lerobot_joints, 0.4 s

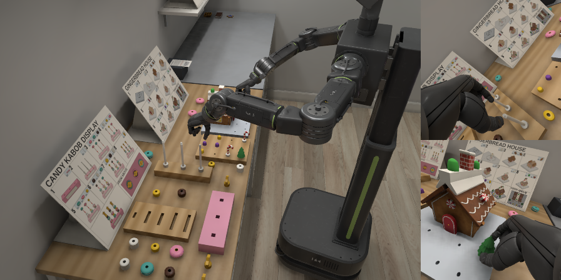R joints 61 38 -88 102 39 -39 75, 518 -18 56, -9 45 -89, 98 22 1, 9, tips 13 24 104, 13 55 105, 5 38 53, -8 35 47, -18 35 43. L joints 80 88 -83 100 82 -51 12, 498 472 201, 0 0 -100, -100 4 0, 17, tips 13 -18 105, 13 -61 105, 5 -36 62, -8 -34 56, -18 -33 50. Torso joints 737. Base. Camera 37 1373 969, 33 -71 -62, -91 -41 -1
{"right_j1.pos": 60.9, "right_j2.pos": 38.1, "right_j3.pos": -87.5, "right_j4.pos": 101.5, "right_j5.pos": 39.3, "right_j6.pos": -38.9, "right_j7.pos": 75.4, "right_grip.pos": 11, "right_thumb_x.pos": 13.1, "right_thumb_y.pos": 24.4, "right_thumb_z.pos": 104.3, "right_index_x.pos": 13.3, "right_index_y.pos": 54.8, "right_index_z.pos": 105.3, "right_middle_x.pos": 5.4, "right_middle_y.pos": 37.6, "right_middle_z.pos": 52.7, "right_ring_x.pos": -8.0, "right_ring_y.pos": 35.2, "right_ring_z.pos": 47.0, "right_little_x.pos": -18.2, "right_little_y.pos": 34.9, "right_little_z.pos": 43.0, "left_j1.pos": 79.8, "left_j2.pos": 88.2, "left_j3.pos": -82.8, "left_j4.pos": 99.5, "left_j5.pos": 82.3, "left_j6.pos": -50.6, "left_j7.pos": 11.8, "left_grip.pos": 22, "left_thumb_x.pos": 12.5, "left_thumb_y.pos": -18.5, "left_thumb_z.pos": 104.6, "left_index_x.pos": 13.0, "left_index_y.pos": -60.5, "left_index_z.pos": 105.4, "left_middle_x.pos": 5.4, "left_middle_y.pos": -36.4, "left_middle_z.pos": 61.9, "left_ring_x.pos": -8.0, "left_ring_y.pos": -33.6, "left_ring_z.pos": 55.6, "left_little_x.pos": -18.0, "left_little_y.pos": -32.9, "left_little_z.pos": 49.6, "t1.pos": 737.2, "forward.pos": 0.0, "left.pos": 0.0, "turn_left.pos": 0.0}

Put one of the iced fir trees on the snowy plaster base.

{"right_j1.pos": 59.7, "right_j2.pos": 37.6, "right_j3.pos": -87.6, "right_j4.pos": 100.3, "right_j5.pos": 38.3, "right_j6.pos": -38.0, "right_j7.pos": 75.4, "right_grip.pos": 0, "right_thumb_x.pos": 14.9, "right_thumb_y.pos": 40.2, "right_thumb_z.pos": 99.4, "right_index_x.pos": 15.3, "right_index_y.pos": 40.0, "right_index_z.pos": 100.4, "right_middle_x.pos": 5.4, "right_middle_y.pos": 37.6, "right_middle_z.pos": 52.6, "right_ring_x.pos": -8.1, "right_ring_y.pos": 34.4, "right_ring_z.pos": 47.5, "right_little_x.pos": -18.0, "right_little_y.pos": 34.9, "right_little_z.pos": 43.0, "left_j1.pos": 79.8, "left_j2.pos": 88.2, "left_j3.pos": -82.8, "left_j4.pos": 99.5, "left_j5.pos": 82.3, "left_j6.pos": -50.7, "left_j7.pos": 11.8, "left_grip.pos": 21, "left_thumb_x.pos": 12.6, "left_thumb_y.pos": -18.4, "left_thumb_z.pos": 104.6, "left_index_x.pos": 13.0, "left_index_y.pos": -60.4, "left_index_z.pos": 105.4, "left_middle_x.pos": 5.4, "left_middle_y.pos": -36.4, "left_middle_z.pos": 62.1, "left_ring_x.pos": -8.0, "left_ring_y.pos": -33.7, "left_ring_z.pos": 55.8, "left_little_x.pos": -17.9, "left_little_y.pos": -32.9, "left_little_z.pos": 49.6, "t1.pos": 737.2, "forward.pos": 0.0, "left.pos": 0.2, "turn_left.pos": 0.0}
